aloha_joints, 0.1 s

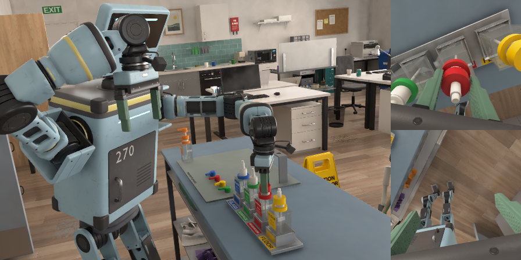R joints 146 50 -96 101 -55 111 -124, 361 -269 1335, 0 0 -100, 0 -100 0, 110. L joints 99 26 -92 81 -91 88 -115, 523 132 1011, -1 0 -100, 17 -99 -1, 37. Torso joints 505. Base. Camera 886 -922 1515, -49 84 -25, 87 48 -9
[1.720, 0.445, -1.600, 1.421, -1.592, 1.531, -1.999, 0.34, 2.546, 0.871, -1.681, 1.760, -0.958, 1.946, -2.159, 1.00, 0.505, 0.000, 0.000, 0.000]

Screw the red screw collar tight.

[1.718, 0.445, -1.596, 1.422, -1.591, 1.531, -2.488, 0.30, 2.546, 0.871, -1.681, 1.760, -0.958, 1.946, -2.159, 1.00, 0.505, 0.000, 0.000, 0.000]
